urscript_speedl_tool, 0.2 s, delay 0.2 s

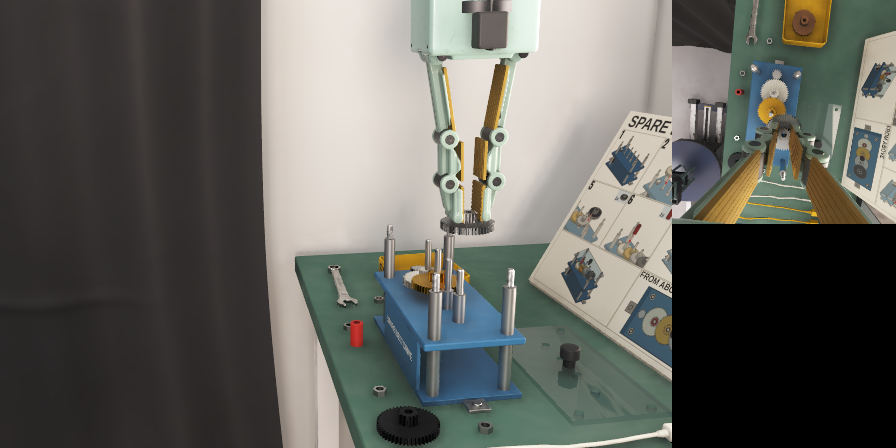R 151 176 788, 2 100 2, 99 -2 16, 18. Base. Camera 370, 0 25 97, 100 0 0

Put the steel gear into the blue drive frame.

speedl(in_tool([-0.012, -0.017, 0.038, 0.00, 0.00, 0.00]), a=5)
rq_move(254)
set_base([0.000, 0.000, 0.00])
